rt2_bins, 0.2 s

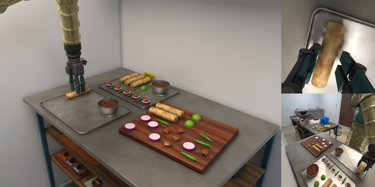R 810 107 49, 1 0 -100, -24 -97 0, 42. Base. Camera -115 -866 639, 76 48 -43, 53 -85 0

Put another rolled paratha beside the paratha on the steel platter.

0 129 112 148 128 129 137 140 128 128 128
